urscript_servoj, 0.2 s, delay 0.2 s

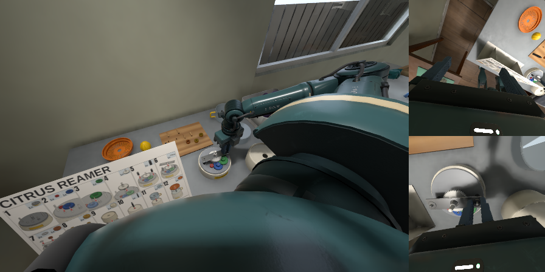R joints 74 89 -102 128 -109 68 52, 291 -362 896, 1 1 -100, -16 -99 -1, 17. L joints 114 45 -86 72 -79 115 -149, 505 314 1252, 0 0 -100, 0 -100 0, 110. Torso joints 456. Base. Head -42 48. Camera 88 -53 1383, 50 -45 -74, -67 -74 0
servoj([1.2830, 1.5536, -1.7757, 2.2383, -1.8962, 1.1789, 0.9075]) # right
rq_move(216) # right
servoj([1.9955, 0.7830, -1.5022, 1.2608, -1.3801, 2.0096, -2.6093]) # left
rq_move(0) # left
set_torso([0.456])
set_base([0.000, 0.000, 0.0000])
set_head([-0.7339, 0.8381])

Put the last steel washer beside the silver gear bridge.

rq_move(180) # right
set_base([0.000, 0.000, -0.0002])
